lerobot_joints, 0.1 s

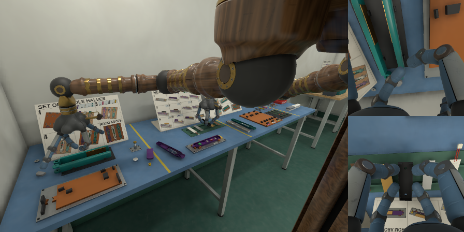R joints 37 67 -86 92 67 -94 3, 720 -149 862, 0 0 -100, 64 77 0, 42, tips 0 -31 177, 29 0 177, 1 31 178, -32 -2 178. L joints -6 78 90 92 -78 -90 -40, 599 642 914, 0 0 -100, -70 -71 0, 12, tips 0 16 163, 143 0 160, 0 -16 163, -146 0 158. Torso joints 325. Base. Camera -125 494 1339, 84 -38 -39, -40 -91 2
{"right_j1.pos": 37.0, "right_j2.pos": 67.0, "right_j3.pos": -85.7, "right_j4.pos": 92.0, "right_j5.pos": 66.6, "right_j6.pos": -94.4, "right_j7.pos": 2.5, "right_grip.pos": 21, "right_thumb_x.pos": 0.0, "right_thumb_y.pos": -30.9, "right_thumb_z.pos": 177.5, "right_index_x.pos": 29.0, "right_index_y.pos": 0.2, "right_index_z.pos": 177.4, "right_middle_x.pos": 1.5, "right_middle_y.pos": 30.7, "right_middle_z.pos": 178.4, "right_ring_x.pos": -32.4, "right_ring_y.pos": -1.7, "right_ring_z.pos": 178.3, "left_j1.pos": -6.4, "left_j2.pos": 77.9, "left_j3.pos": 90.3, "left_j4.pos": 91.8, "left_j5.pos": -77.7, "left_j6.pos": -90.0, "left_j7.pos": -40.1, "left_grip.pos": 6, "left_thumb_x.pos": 0.0, "left_thumb_y.pos": 16.0, "left_thumb_z.pos": 163.2, "left_index_x.pos": 143.5, "left_index_y.pos": 0.2, "left_index_z.pos": 159.9, "left_middle_x.pos": -0.1, "left_middle_y.pos": -15.8, "left_middle_z.pos": 162.8, "left_ring_x.pos": -145.5, "left_ring_y.pos": -0.1, "left_ring_z.pos": 157.9, "t1.pos": 325.0, "forward.pos": 0.0, "left.pos": 0.0, "turn_left.pos": 0.0}

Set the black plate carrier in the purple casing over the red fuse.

{"right_j1.pos": 37.6, "right_j2.pos": 65.5, "right_j3.pos": -84.1, "right_j4.pos": 97.2, "right_j5.pos": 65.8, "right_j6.pos": -98.1, "right_j7.pos": 19.4, "right_grip.pos": 20, "right_thumb_x.pos": 0.0, "right_thumb_y.pos": -30.6, "right_thumb_z.pos": 177.3, "right_index_x.pos": 28.4, "right_index_y.pos": 0.3, "right_index_z.pos": 177.4, "right_middle_x.pos": -0.8, "right_middle_y.pos": 28.3, "right_middle_z.pos": 176.9, "right_ring_x.pos": -28.9, "right_ring_y.pos": 0.0, "right_ring_z.pos": 176.8, "left_j1.pos": -6.4, "left_j2.pos": 77.9, "left_j3.pos": 90.3, "left_j4.pos": 91.8, "left_j5.pos": -77.7, "left_j6.pos": -90.0, "left_j7.pos": -40.2, "left_grip.pos": 6, "left_thumb_x.pos": 0.0, "left_thumb_y.pos": 15.4, "left_thumb_z.pos": 163.2, "left_index_x.pos": 147.1, "left_index_y.pos": 0.2, "left_index_z.pos": 156.3, "left_middle_x.pos": -0.1, "left_middle_y.pos": -16.0, "left_middle_z.pos": 162.9, "left_ring_x.pos": -145.6, "left_ring_y.pos": -0.2, "left_ring_z.pos": 157.8, "t1.pos": 324.5, "forward.pos": -0.2, "left.pos": 0.1, "turn_left.pos": 0.0}
